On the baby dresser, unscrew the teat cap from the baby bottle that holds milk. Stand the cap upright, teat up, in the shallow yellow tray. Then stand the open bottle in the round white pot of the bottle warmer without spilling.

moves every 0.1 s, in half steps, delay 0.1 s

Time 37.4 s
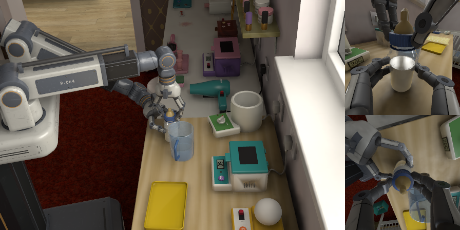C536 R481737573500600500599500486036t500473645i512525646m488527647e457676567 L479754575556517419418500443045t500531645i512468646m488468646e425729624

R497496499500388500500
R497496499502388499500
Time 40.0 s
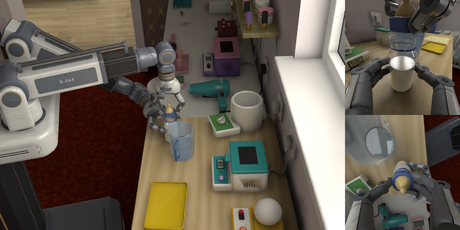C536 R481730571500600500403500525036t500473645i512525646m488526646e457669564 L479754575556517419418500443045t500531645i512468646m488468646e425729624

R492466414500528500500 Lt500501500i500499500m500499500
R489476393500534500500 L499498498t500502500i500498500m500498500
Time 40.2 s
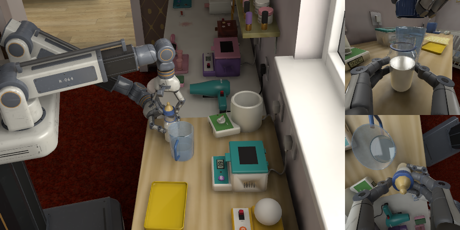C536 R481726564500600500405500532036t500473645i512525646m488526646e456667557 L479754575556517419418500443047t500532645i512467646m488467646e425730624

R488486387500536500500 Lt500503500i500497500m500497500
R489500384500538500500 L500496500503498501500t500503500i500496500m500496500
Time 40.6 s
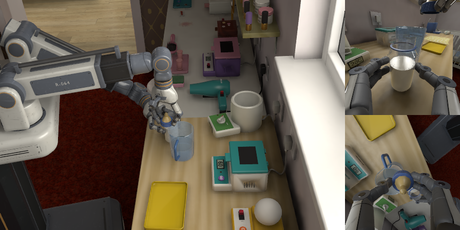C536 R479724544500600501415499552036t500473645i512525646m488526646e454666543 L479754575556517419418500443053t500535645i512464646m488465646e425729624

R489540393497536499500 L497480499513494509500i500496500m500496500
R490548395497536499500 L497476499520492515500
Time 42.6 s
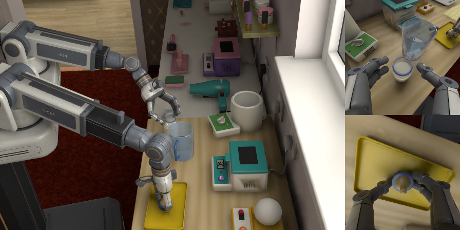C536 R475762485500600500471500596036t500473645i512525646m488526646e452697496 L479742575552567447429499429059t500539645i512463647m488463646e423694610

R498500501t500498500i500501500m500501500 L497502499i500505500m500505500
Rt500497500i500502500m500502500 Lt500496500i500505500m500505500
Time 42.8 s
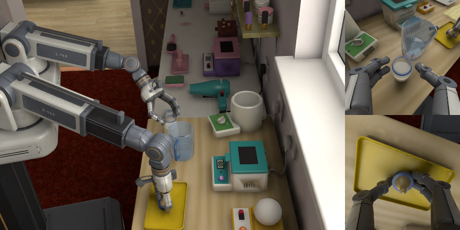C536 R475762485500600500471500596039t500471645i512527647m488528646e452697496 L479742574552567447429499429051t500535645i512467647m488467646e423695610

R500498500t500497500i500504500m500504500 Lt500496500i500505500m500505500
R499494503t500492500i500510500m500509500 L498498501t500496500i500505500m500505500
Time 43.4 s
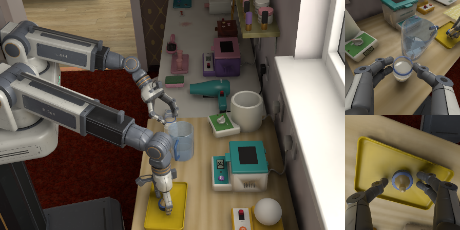C536 R475761485499600500471500596061t500460645i512538647m488538646e452696496 L479742574552567447429499429039t500529645i512474647m488471647e423695610

Lt500500501i500501500m500501500
Lt500490497i500509497m500510498
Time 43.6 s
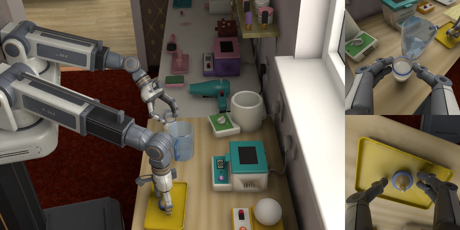C536 R475761485499600500471500596061t500460645i512538647m488538646e452696496 L479742574552567447429499429038t500528645i512475647m488470647e423695610

Lt500478492i500518494m500519495
Lt500471487i500523491m500523493
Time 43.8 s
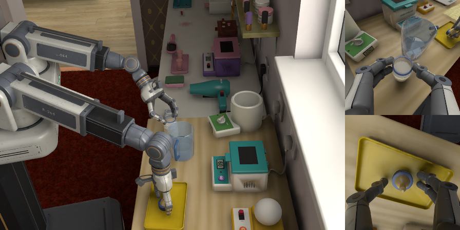C536 R475761485499600500471500596061t500460645i512538647m488538646e452696496 L479742574552567447429499429034t500526645i512476646m488473646e423695610

hold
Lt500472488i500524491m500523493
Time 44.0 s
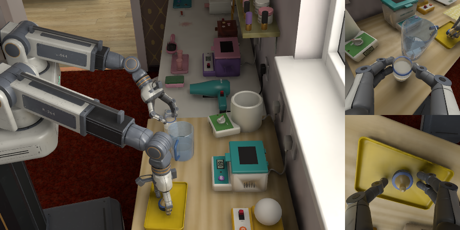C536 R475761485499600500471500596061t500460645i512538647m488538646e452696496 L479742574552567447429499429033t500525644i512476646m488473646e423695610

hold
R499498503
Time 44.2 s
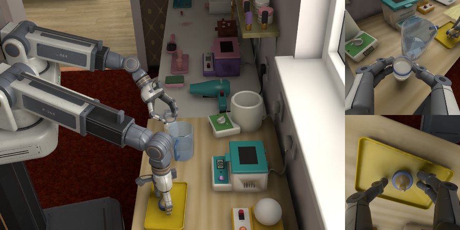C536 R475761485499600500471500596061t500460645i512538647m488538646e452696496 L479742574552567447429499429033t500525644i512476646m488473646e423695610

hold
hold
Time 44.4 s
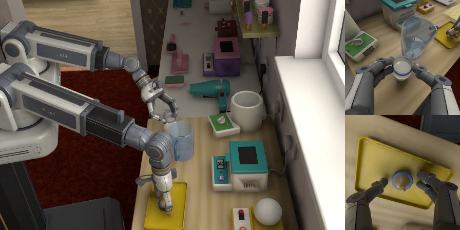C536 R475761486499600500471500596061t500460645i512538647m488538646e452696496 L479742574552567447429499429033t500525644i512476646m488473646e423695610

hold
R498490501 L498492501
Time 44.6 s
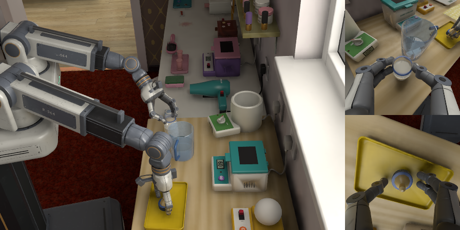C536 R475761486499600500471500596061t500460645i512538647m488538646e453696496 L479742574552567447429499429033t500525644i512476646m488473646e423695610

R498480501 L498482501
R498466501 L503464503
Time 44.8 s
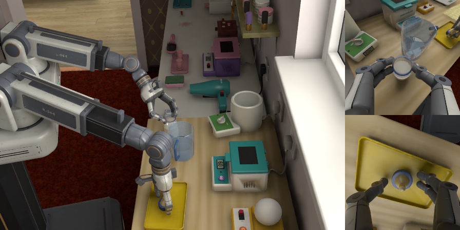C536 R475760486499600500471500596061t500460645i512538647m488538646e452695496 L479742574552567447429499429033t500525644i512476646m488474646e423694610

R498452501 L512448503500496500500
R496434500 L532438507500490500500
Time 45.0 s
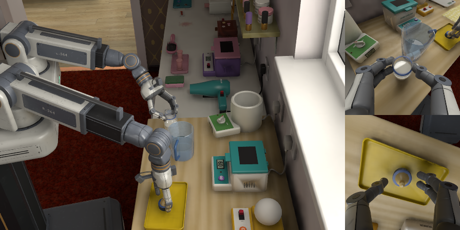C536 R475755486499600500471500596061t500460645i512538647m488538646e452691496 L480736575553567448430499428033t500525644i512476646m488474646e423690610

R492420497500502500500 L553432511502484499500
R481416493500504500500 L570430514500480500500
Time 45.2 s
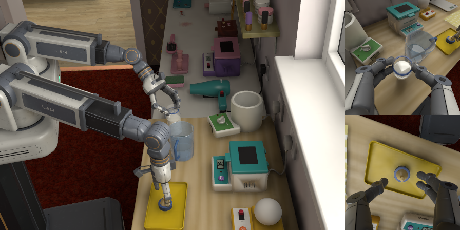C536 R475750485500600500471500596061t500460645i512538647m488538646e452688496 L483732575554567450433499426033t500525644i512476646m488474646e425687610

R471420489500506500500 L579428515500478500500
R468434488 L584432517500476500500
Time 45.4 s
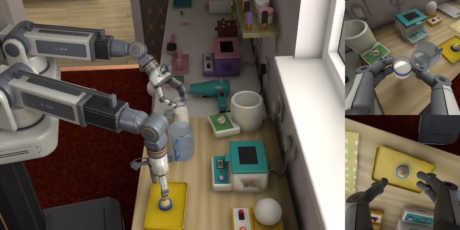C536 R472739484500600500474500596061t500460645i512538647m488538646e449678495 L494723578558568456440499420032t500525644i512476646m488474646e433679608

R472448491500504500500 L586436516500476500500
R480466494500504500500 L592444518500476500500
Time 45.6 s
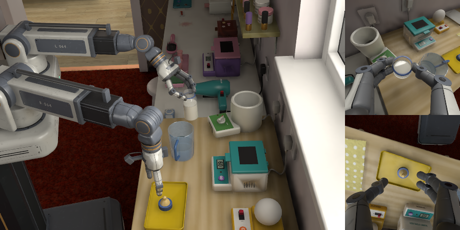C536 R469735483500600500474500597061t500460645i512538647m488538646e447675495 L500718579561568460445499416032t500525644i512476646m488474646e437676608

R488478497 L596452518502476499500
R495488498 L599460519502476499500
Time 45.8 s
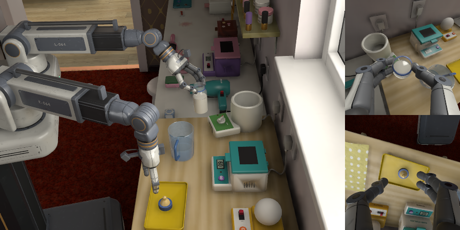C536 R467732483500600500476500597061t500460645i512538647m488538646e445672494 L513712582564569467454500411032t500525644i512476646m488474646e449670606

L600468518499476498500
L602474522499476498500
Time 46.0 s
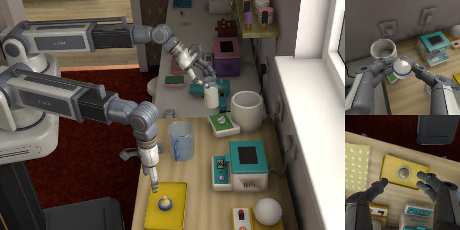C536 R467731482500600500476500597061t500460645i512538647m488538646e445671494 L521709583566569471460500408032t500525644i512476646m488474646e453668605

L602480522500476500500
L597486520500478500500
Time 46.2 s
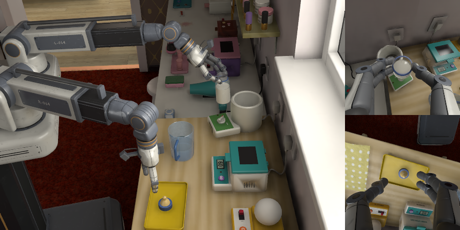C536 R467731482500600500476500597061t500460645i512538647m488538646e445671494 L535707586569569478470500405032t500525644i512476646m488474646e468666603

L589490517502480499500
L575494514502484499500
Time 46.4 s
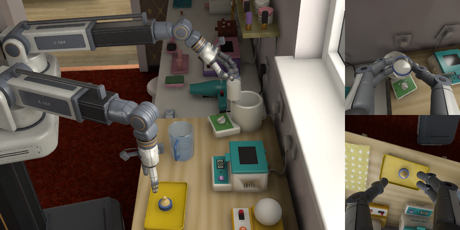C536 R467731482500600500476500597061t500460645i512538647m488538646e445671494 L544707588570569483477500403032t500525644i512476646m488474646e477665602

L558494511500486500500
L537496509500490500500
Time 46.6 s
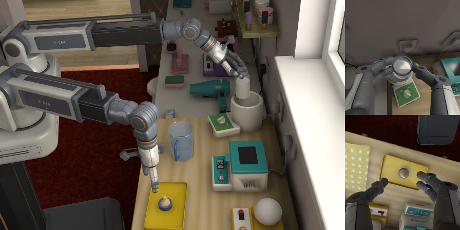C536 R467731482500600500476500597061t500460645i512538647m488538646e445671494 L550706589571570486481500402032t500525644i512476646m488474646e480665601

L520496506
L508496503
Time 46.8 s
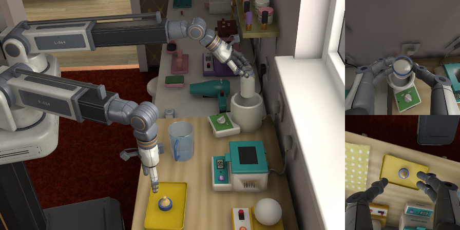C536 R467731482500600500476500597061t500460645i512538647m488538646e445671494 L554707590571570489484500401032t500525644i512476646m488474646e486664601

hold
hold
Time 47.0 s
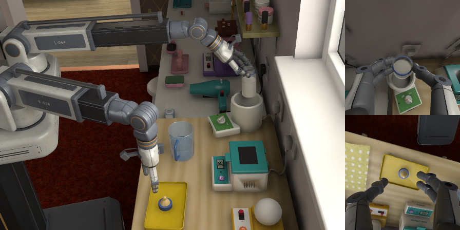C536 R467731482500600500476500597061t500460645i512538647m488538646e445671494 L555706590571570489484500401032t500525644i512476646m488474646e486664601

hold
hold
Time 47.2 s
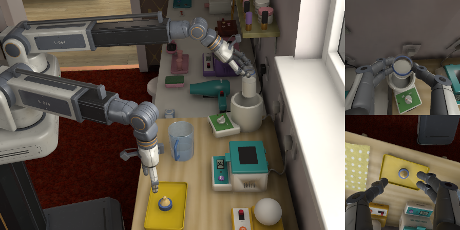C536 R467731482500600500476500597061t500460645i512538647m488538646e445671494 L555706590571570489484500401032t500525644i512476646m488474646e486664601

hold
L495494502
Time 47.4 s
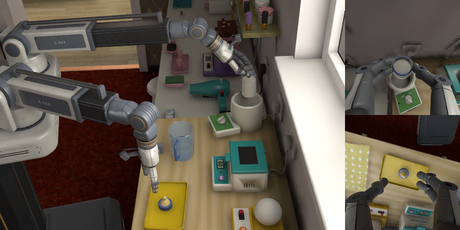C536 R467731482500600500476500597061t500460645i512538647m488538646e445671494 L554706590571570489484500401032t500525644i512476646m488474646e486664601

hold
hold
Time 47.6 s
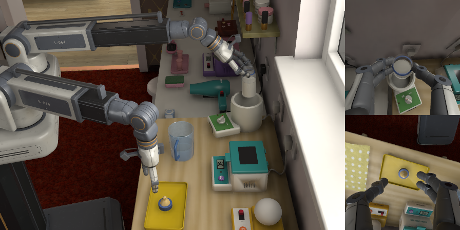C536 R467731482500600500476500597061t500460645i512538647m488538646e445671494 L554706590571570489484500401032t500525644i512476646m488474646e486664601

hold
L497504499
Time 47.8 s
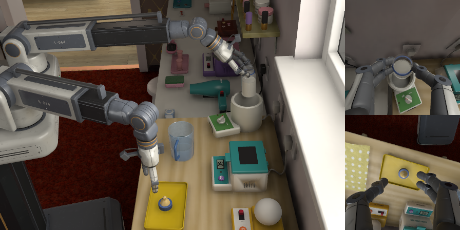C536 R467731482500600500476500597061t500460645i512538647m488538646e445671494 L554706591571570489484500401032t500525644i512476646m488474646e486664601

L497512499
L496528502
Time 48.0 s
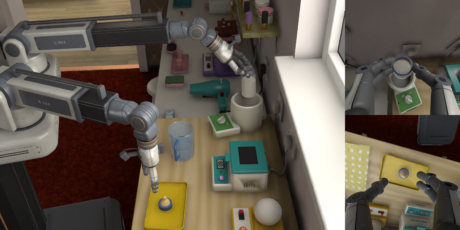C536 R467731482500600500476500597061t500460645i512538647m488538646e445671494 L554707590571570489484500401032t500525644i512476646m488474646e486665601

L497540503
L497552503
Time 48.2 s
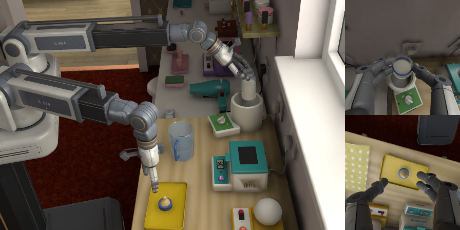C536 R467731482500600500476500597061t500460645i512538647m488538646e445671494 L554711590571570489484500401032t500525644i512476646m488474646e486667601

L496560502
L496562502
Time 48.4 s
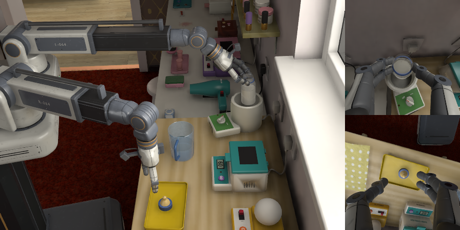C536 R467731482500600500476500597061t500460645i512538647m488538646e445671494 L554719591571570489484500401032t500525644i512476646m488474646e486675601

L496560502
L496548502
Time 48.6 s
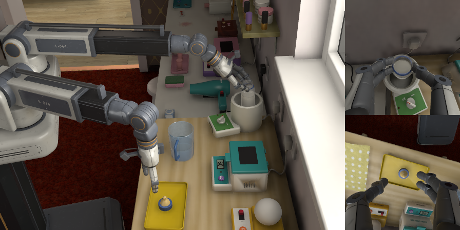C536 R467731482500600500476500597061t500460645i512538647m488538646e445671494 L554725591571570489484500401032t500525644i512476646m488474646e486681601

L498536501
L498524501
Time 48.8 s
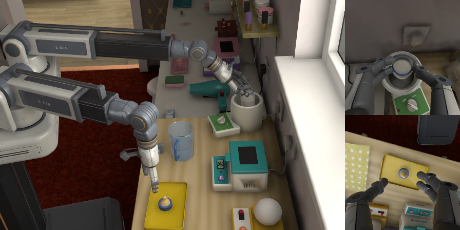C536 R467731482500600500476500597061t500460645i512538647m488538646e445671494 L554730591571570489484500401032t500525644i512476646m488474646e486684601

L498514501
L496504502
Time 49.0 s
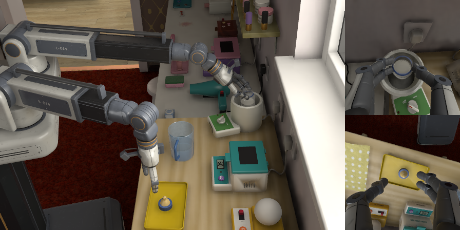C536 R467731482500600500476500597061t500460645i512538647m488538646e445671494 L554732591571570489484500401032t500525644i512476646m488474646e486686601

hold
hold
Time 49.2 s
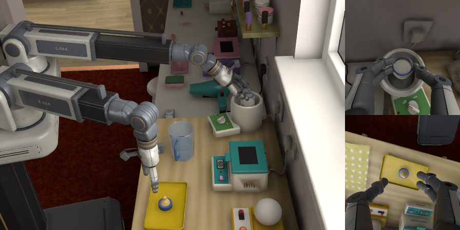C536 R467731482500600500476500597061t500460645i512538647m488538646e445671494 L554732591571570489484500401032t500525644i512476646m488474646e486687601

hold
L498498501
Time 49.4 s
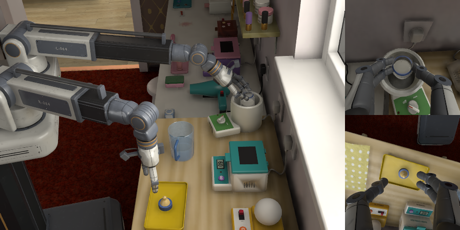C536 R467731482500600500476500597061t500460645i512538647m488538646e445671494 L554732591571570489484500401032t500525644i512476646m488474646e486687601

L498500501
L496502502
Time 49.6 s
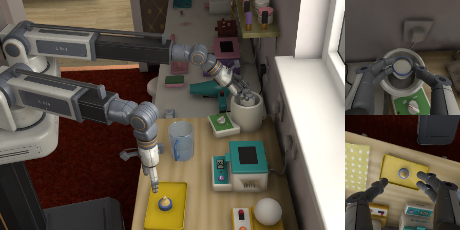C536 R467731482500600500476500597061t500460645i512538647m488538646e445671494 L554733591571570489484500401032t500525644i512476646m488474646e486687601

L498496501
L498496501
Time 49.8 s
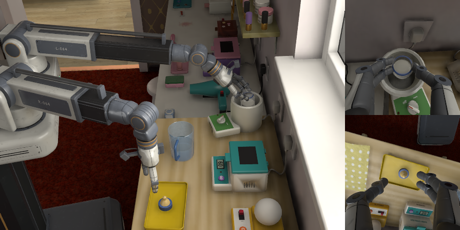C536 R467731482500600500476500597061t500460645i512538647m488538646e445671494 L554733591571569489484500401032t500525644i512476646m488474646e486687601

L498496501
hold
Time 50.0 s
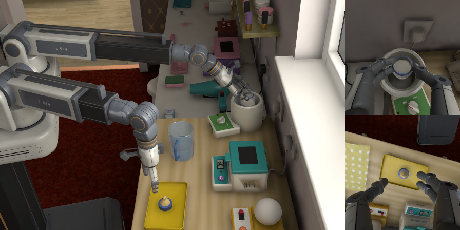C536 R467731482500600500476500597061t500460645i512538647m488538646e445671494 L554733591571570489484500401032t500525644i512476646m488474646e486687601

hold
hold
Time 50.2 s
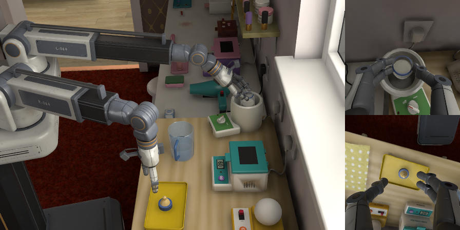C536 R467731482500600500476500597061t500460645i512538647m488538646e445671494 L554733591571570489484500401032t500525644i512476646m488474646e486687601

Lt500474490m500521494
Lt500487497i500512497m500510498
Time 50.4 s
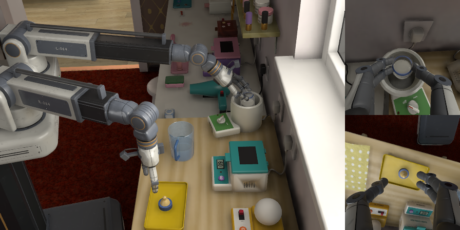C536 R467731482500600500476500597061t500460645i512538647m488538646e445671494 L554733591571570489484500401032t500525644i512476646m488474646e486687601

Lt500501500i500500501m500499500
L498494501t500501500i500498500m500498500
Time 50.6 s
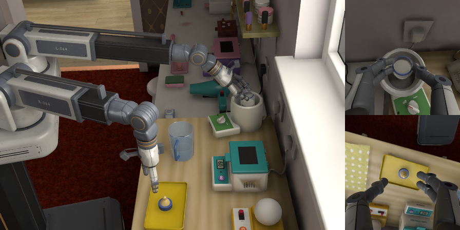C536 R467731482500600500476500597061t500460645i512538647m488538646e445671494 L554733591571570489484500401034t500526645i512476647m488473646e486687601

Lt500502500i500497500m500497500
L496494502t500503499i500497499m500497499
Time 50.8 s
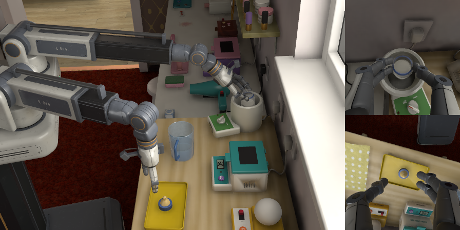C536 R467731482500600500476500597061t500460645i512538647m488538646e445671494 L554732591571570489484500401038t500528645i512474647m488472646e486687601

L496492502t500509500i500490500m500492500
L496486502t500512501i500487500m500489501
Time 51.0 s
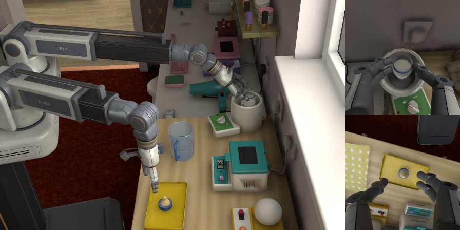C536 R467731482500600500476500597061t500460645i512538647m488538646e445671494 L554732591571570489484500401044t500531645i512471647m488469646e486686601

L498478501t500510501m500491501
L498464501
